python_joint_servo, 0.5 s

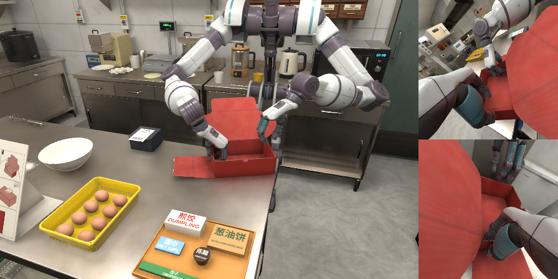R joints 71 32 -59 79 82 -79 -50, 707 -110 821, -13 -17 -98, 2 99 -17, 0, tips 15 44 153, 31 55 150, 6 67 151. L joints 50 43 -38 118 51 -67 5, 632 108 922, 7 -6 -100, -71 70 -9, 37, tips 21 -29 153, 30 -87 155, 6 -87 154. Torso joints 504. Base. Camera 1638 207 1464, -82 -30 -49, -33 94 -2
right.servo_j([1.237, 0.554, -1.023, 1.383, 1.438, -1.384, -0.875])
right.gripper.move(0.000)
right.move_thumb(0.015, 0.044, 0.153)
right.move_index(0.031, 0.055, 0.150)
right.move_middle(0.006, 0.067, 0.151)
left.servo_j([0.865, 0.751, -0.670, 2.063, 0.889, -1.170, 0.087])
left.gripper.move(0.037)
left.move_thumb(0.021, -0.029, 0.153)
left.move_index(0.030, -0.087, 0.155)
left.move_middle(0.006, -0.087, 0.154)
torso.move(0.504)
base.move(0.000, 0.000, 0.000)

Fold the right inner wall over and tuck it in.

right.servo_j([1.230, 0.548, -1.029, 1.362, 1.437, -1.383, -0.875])
right.gripper.move(0.001)
right.move_thumb(0.024, 0.077, 0.141)
right.move_index(0.029, 0.049, 0.147)
right.move_middle(0.006, 0.059, 0.150)
left.servo_j([0.936, 0.769, -0.718, 1.947, 1.231, -1.149, -0.370])
left.move_thumb(0.021, -0.030, 0.153)
left.move_index(0.030, -0.086, 0.154)
torso.move(0.503)
